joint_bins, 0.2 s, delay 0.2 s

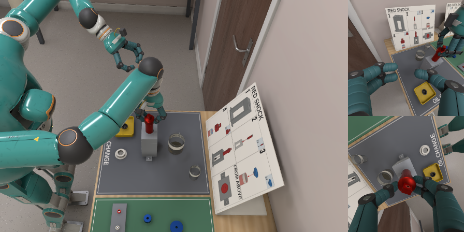R joints 100 26 -67 64 -87 98 81, 523 -1 203, -1 0 -100, -93 37 1, 26, tips 0 -22 145, 12 23 146, -12 20 146. L joints 71 92 -51 137 -118 49 -35, 467 199 275, 74 -35 -58, -43 -90 0, 31, tips 0 25 130, 12 -23 130, -12 -23 131. Torso joints 486. Base. Camera 543 -592 972, 7 62 -78, 100 -2 7

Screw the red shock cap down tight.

128 128 128 128 128 128 128 57 128 113 133 128 141 131 128 139 131 128 128 128 128 128 128 128 62 128 128 128 128 128 128 128 128 128 128 128 128 128
